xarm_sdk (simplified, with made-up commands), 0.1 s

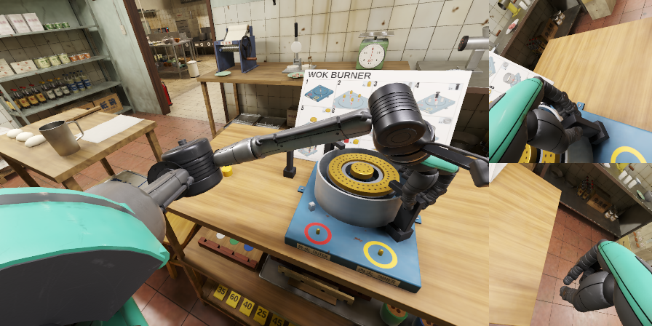R 547 -297 179, -1 0 -100, 100 0 -1, 0, tips 15 38 124, 16 55 126, 6 44 74, -10 40 66, -21 39 60. L 528 39 129, 3 0 -100, -88 48 -3, 8, tips 15 -33 124, 24 -56 126, 7 -56 125, -10 -43 56, -22 -42 51. Base. Head 43 30. Camera 134 62 447, 55 60 -58, 68 -73 -10
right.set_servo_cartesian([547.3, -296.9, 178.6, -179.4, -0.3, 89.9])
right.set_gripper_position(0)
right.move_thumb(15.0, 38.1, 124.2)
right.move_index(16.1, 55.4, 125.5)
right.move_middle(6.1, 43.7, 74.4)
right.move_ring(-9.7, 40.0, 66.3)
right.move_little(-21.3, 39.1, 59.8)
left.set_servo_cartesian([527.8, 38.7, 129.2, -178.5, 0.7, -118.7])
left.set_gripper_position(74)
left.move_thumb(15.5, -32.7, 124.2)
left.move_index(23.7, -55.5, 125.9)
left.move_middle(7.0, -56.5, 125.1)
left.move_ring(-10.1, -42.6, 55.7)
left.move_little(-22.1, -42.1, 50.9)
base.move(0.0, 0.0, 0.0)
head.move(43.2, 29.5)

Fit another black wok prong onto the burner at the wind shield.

right.set_servo_cartesian([547.1, -296.7, 178.8, -179.4, -0.3, 89.9])
right.move_thumb(15.0, 38.2, 124.2)
right.move_index(16.0, 55.3, 125.5)
right.move_middle(6.1, 43.7, 75.1)
right.move_ring(-9.8, 40.0, 66.8)
right.move_little(-21.3, 39.2, 60.3)
left.set_servo_cartesian([527.9, 38.7, 127.9, -178.5, 0.8, -118.7])
left.set_gripper_position(0)
left.move_thumb(16.0, -35.2, 123.7)
left.move_index(23.4, -54.1, 125.4)
left.move_middle(6.5, -55.5, 124.7)
left.move_ring(-10.3, -42.8, 55.5)
left.move_little(-21.6, -41.7, 51.2)
base.move(0.0, 0.1, 0.0)
